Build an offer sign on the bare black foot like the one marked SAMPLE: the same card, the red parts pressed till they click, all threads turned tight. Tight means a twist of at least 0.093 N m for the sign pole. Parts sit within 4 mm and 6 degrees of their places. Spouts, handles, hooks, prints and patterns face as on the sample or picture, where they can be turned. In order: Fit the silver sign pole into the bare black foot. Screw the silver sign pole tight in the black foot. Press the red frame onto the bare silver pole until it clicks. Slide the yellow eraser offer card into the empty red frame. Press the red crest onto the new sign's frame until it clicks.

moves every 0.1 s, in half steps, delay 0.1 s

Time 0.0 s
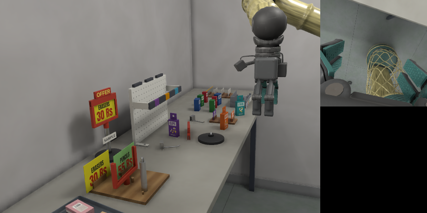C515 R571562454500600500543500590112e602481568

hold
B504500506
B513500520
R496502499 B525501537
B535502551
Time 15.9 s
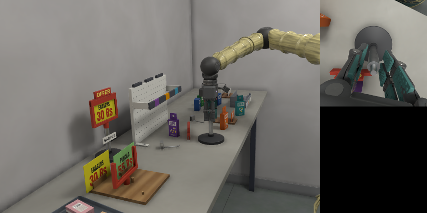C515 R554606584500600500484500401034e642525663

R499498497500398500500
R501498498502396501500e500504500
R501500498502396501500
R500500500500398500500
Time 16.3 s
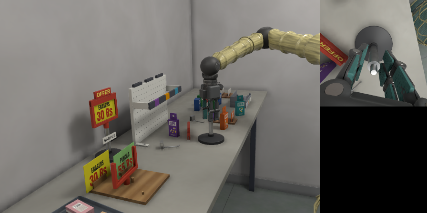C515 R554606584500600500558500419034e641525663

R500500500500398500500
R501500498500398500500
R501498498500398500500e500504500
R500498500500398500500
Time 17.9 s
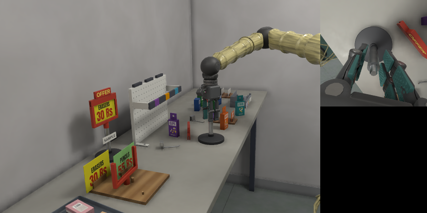C515 R554606584500600500452500588034e642525663

R500500500
R500500500500500500466
hold
hold
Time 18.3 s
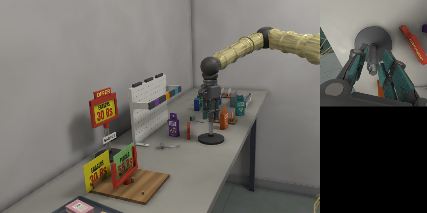C515 R554606584500600500449500586018e642525663

hold
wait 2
R499500497500544500500
R499500497500588500500e498502499
R498502499500602500500
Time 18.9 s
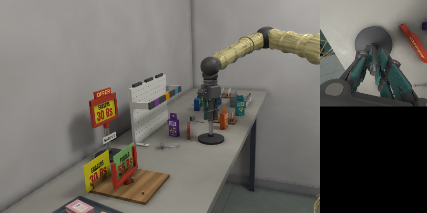C515 R554606584500600500470500595017e642525663

R500502500500602500500
R500504500500602500500e500504500
R498504499498602499500
R498506499498602499500
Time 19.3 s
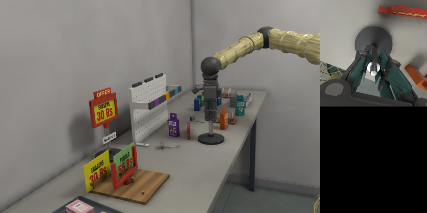C515 R554606584500600500545500589017e642525663

R499506497500604500500e499508502
R499506497500604500500
R500508500498602499500
R500508500498602499500
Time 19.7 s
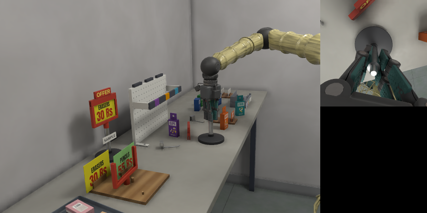C515 R554606584500600500595500531017e641525663

R498508499500604500500
R499508497500604500500
R498508499500602500500e503508503
R498508499500602500500
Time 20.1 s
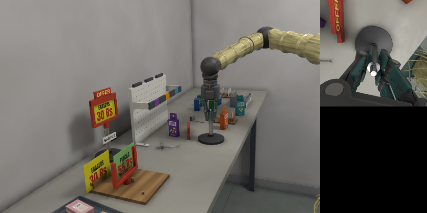C515 R554606584500600500589500455017e641525663

R500508500500604500500
R498508499500602500500
R498508499500602500500
R498508499499602502500e502506501
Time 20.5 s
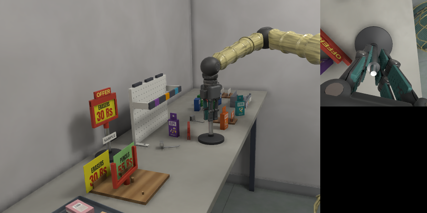C515 R554606584500600500533500405017e641525663

R498508499499604502500e502508501
R498508499498604499500e500506500
R498508499498602499500e500504500
R498508499500602500500e503506503
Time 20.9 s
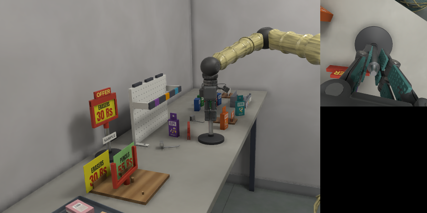C515 R554607584501600500456500410017e641526663

R498508499500604500500
R498508499500604500500
R498508499500602500500
R498506499500602500500
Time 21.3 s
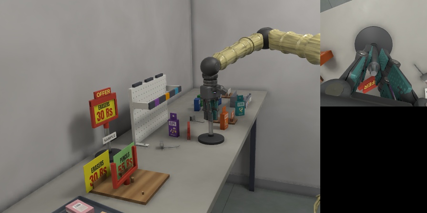C515 R554607584500600500406501467017e641525663

R498506499500604500500e503508503
R498506499500602500500
R498506499499576502500
R498506499499534502500
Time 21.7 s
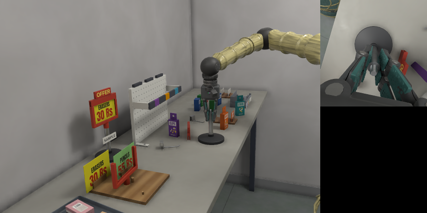C515 R554607584500600500408500540017e641526663

hold
hold
R498506499500500500516
hold
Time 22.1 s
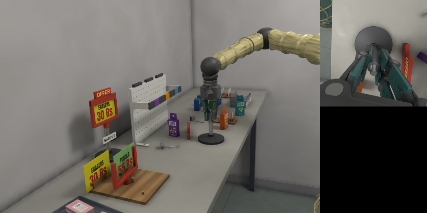C515 R554607584500600500412500548018e641526663

hold
hold
R503498499499490502500
R501498498499452502500
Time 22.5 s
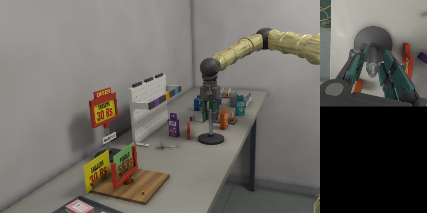C515 R554607584500600500412500547033e642526663

R501498498500416500500
R501498498500400500500
R501498498500398500500e500504500
R500498500502398501500
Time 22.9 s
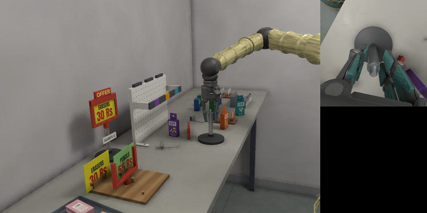C515 R554607584500600500401500486033e642526663

R500498500502398501500
R499496497500398500500
R499496497500396500500e500502500
R500498500500396500500
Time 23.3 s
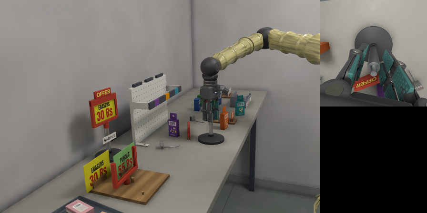C515 R554607584500600500439500421033e641526663

R502500501500398500500
R501500498500398500500
R501500498500398500500e498506499
R499500497500398500500
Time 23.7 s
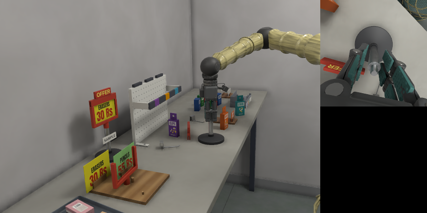C515 R554607584500600500513500401033e641526663

R500500500499398502500
R500498500499398502500
R501498498502398501500
R501500498502398501500e498502499
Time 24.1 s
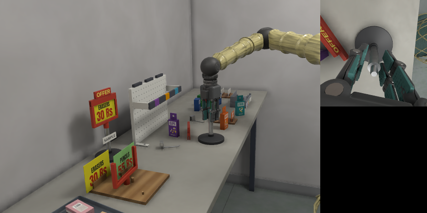C515 R554607584500600500579500439033e642525663

R501500498500398500500
R500500500500398500500
R498498499500398500500
R499500497500398500500e498502499
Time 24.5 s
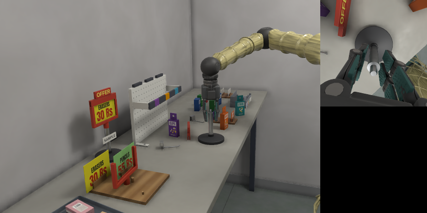C515 R554607584500600500599500512033e642525663

R501500498502398501500
R503500499502398501500
R500498500500396500500e500502500
R499500497500396500500
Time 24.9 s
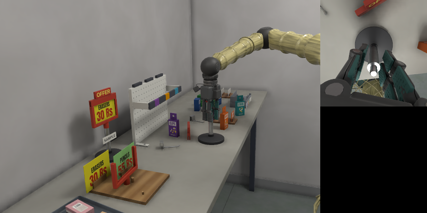C515 R554607584500600500562500578033e642525663

R501500498500398500500
R501498498500398500500
R500498500502398501500e498502499
R500500500502400501500
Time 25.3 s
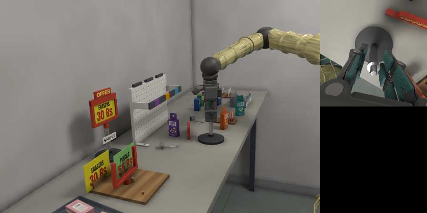C515 R554607584500600500489500599033e641525663

R501500498500430500500
R499498497500470500500
hold
R500500500500500500467
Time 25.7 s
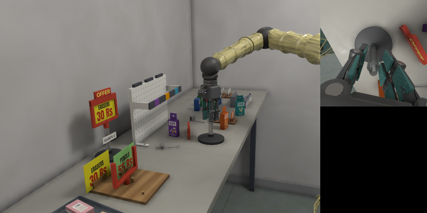C515 R554606584500600500449500586033e641525663

hold
hold
hold
hold
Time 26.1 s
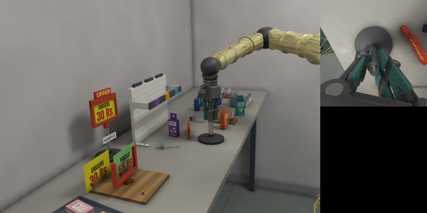C515 R554607584500600500449500586017e642525663

hold
R500500500500544500500
R501502498500588500500e500504500
R499502497500602500500
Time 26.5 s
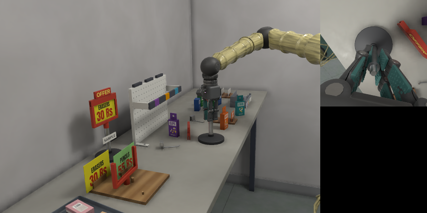C515 R554607584500600500479500598017e642525663

R498502499500602500500
R500504500500602500500
R501504498500604500500e500506500
R499506497500604500500
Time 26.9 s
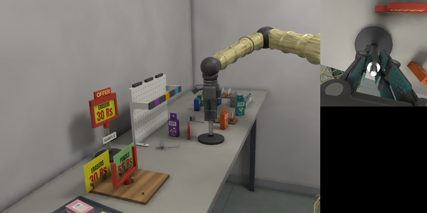C515 R554607584500600500554500584017e641525663

R500506500498602499500
R498508499498602499500
R499508497500604500500e501508503
R499508497500604500500
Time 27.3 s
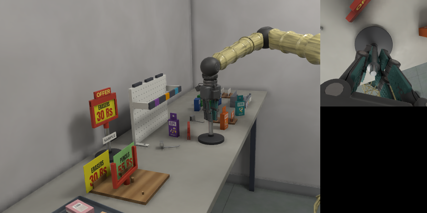C515 R554607584500600500598500522017e641526663

R498508499500604500500
R499508497500602500500
R499508497500602500500
R498508499500604500500e503508503
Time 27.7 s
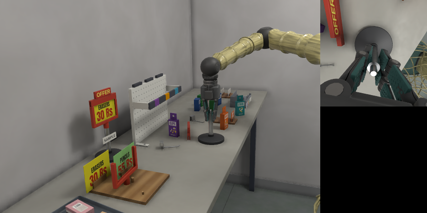C515 R554607584500600500585500447017e641525663

R498508499500604500500
R498508499500602500500
R498508499500602500500
R498508499500604500500
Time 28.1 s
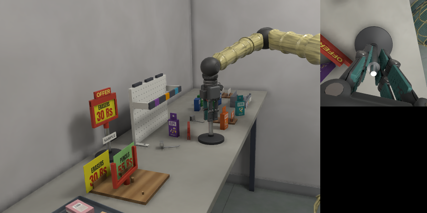C515 R554607584500600500523500403017e641525663

R498508499499604502500e500508500
R498508499499604502500e502508501
R498508499498604499500e500506500
R498508499498602499500e500504500
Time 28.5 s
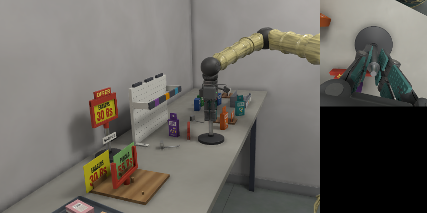C515 R554607584500600500448500415017e641526663

R498508499500602500500e503504503
R498508499500604500500
R498508499500604500500
R498508499500604500500
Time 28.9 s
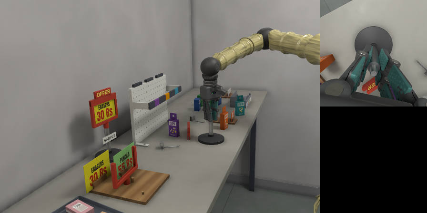C515 R554607584500600500403500476017e641526663

R498508499500602500500
R498508499500602500500e501508503
R500508500500576500500
R500508500500534500500
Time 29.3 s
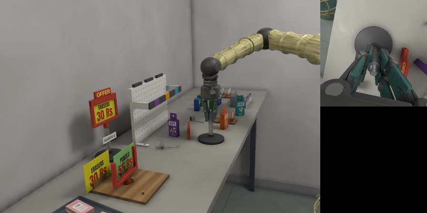C515 R554607584500600500410500544017e641526663

hold
R498506499500502500500
hold
R498506499499500502516
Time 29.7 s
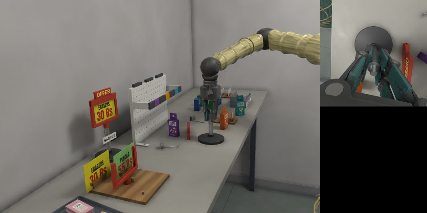C515 R554607584500600500412500548017e641526663

hold
hold
hold
hold
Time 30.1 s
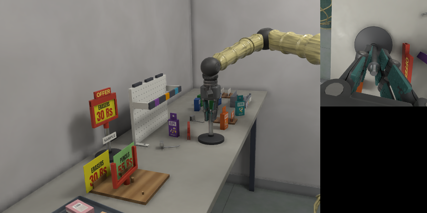C515 R554607584500600500412500548019e642527663

R500506500
hold
R501498498500472500500
R499498497500430500500
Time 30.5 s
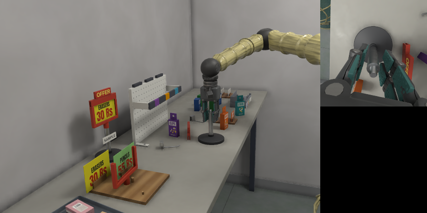C515 R554608584500600500408500540033e642527663

R499498497500406500500
R501498498500398500500
R501496498502398501500e500502500
R501496498502398501500
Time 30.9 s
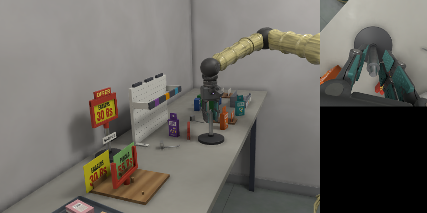C515 R554607584500600500406500467033e641526663

R500498500500398500500
R500498500500398500500
R501498498500398500500e500504500
R501498498500398500500
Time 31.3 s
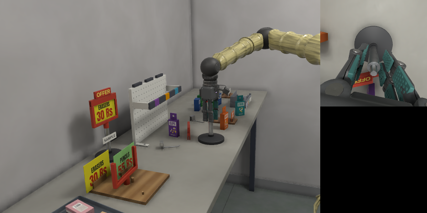C515 R554607584500600500456500410033e642526663

R500500500500398500500
R500498500500396500500
R501500498502396501500
R501500498501398503500e502506501
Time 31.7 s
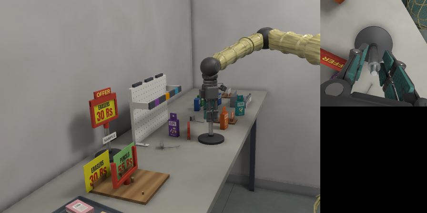C515 R554607584500600500532500405033e641525663

R501500498500398500500
R500500500500398500500
R498500499500398500500
R499498497500398500500e498504499
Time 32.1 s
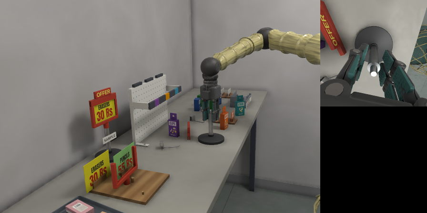C515 R554607584500600500589500455033e642525663

R501498498500398500500
R500500500500398500500
R500500500502398501500
R501500498502398501500
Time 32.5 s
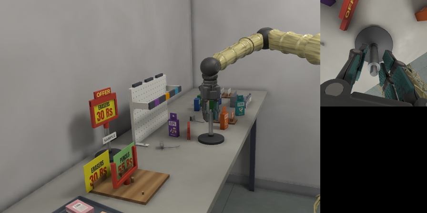C515 R554607584500600500595500531033e641525663

R501498498500398500500e500506500
R501498498500398500500
R500500500500398500500
R501500498500396500500
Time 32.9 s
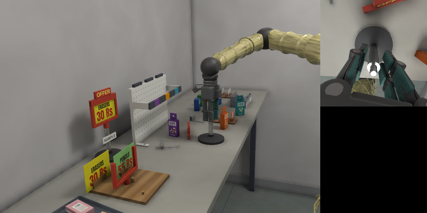C515 R554607584500600500546500589033e642526663

R499500497500398500500
R501500498502398501500
R500500500502398501500e500502500
R500498500500410500500
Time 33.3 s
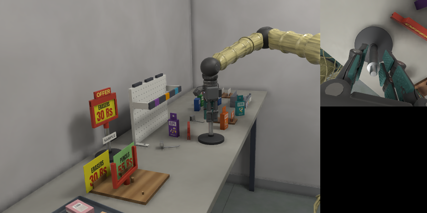C515 R554607584500600500470500595033e641525663

R501498498500450500500
R501498498500484500500
hold
R500500500500502500467
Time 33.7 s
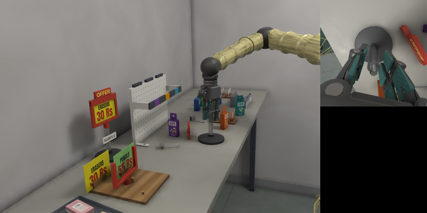C515 R554607584500600500449500586033e641525663

hold
R501500498500500500500
hold
hold
hold
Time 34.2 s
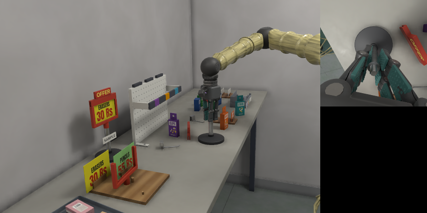C515 R554607584500600500449500586017e642525663

R498500499500542500500
R498502499500586500500e501506503
R499502497500600500500
R498504499500600500500
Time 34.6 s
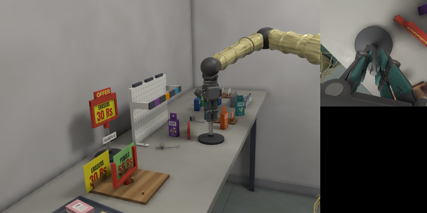C515 R554607584500600500498500600017e641526663

R498504499500600500500
R498504499500600500500
R498506499498600499500e502506501
R500506500500602500500
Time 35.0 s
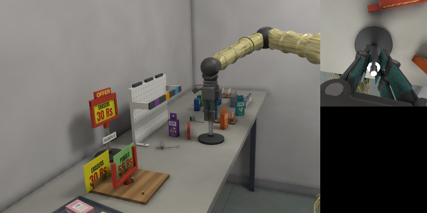C515 R554607584500600500567500574017e641525663

R500508500500602500500
R498508499500600500500e503506503
R498508499500600500500
R498508499500600500500
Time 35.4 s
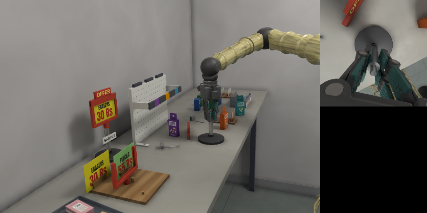C515 R554607584500600500600500507017e641526663

R498508499500600500500
R498508499500602500500
R498508499499604502500e500508500
R498506499499602502500e502508501
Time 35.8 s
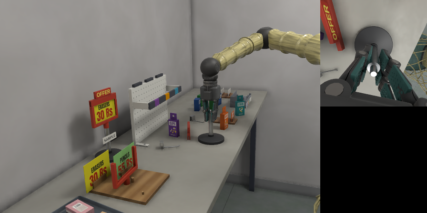C515 R554607584500600500577500436018e641526663

R500506500498590499500
R498504499500552500500
R498504499500518500500
hold
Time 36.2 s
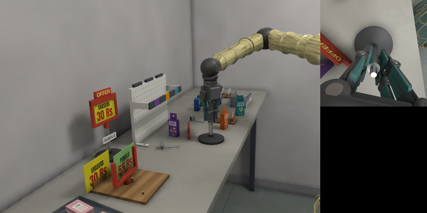C515 R554608584500600500545500411017e641526663

hold
R498504499500500500519
hold
hold
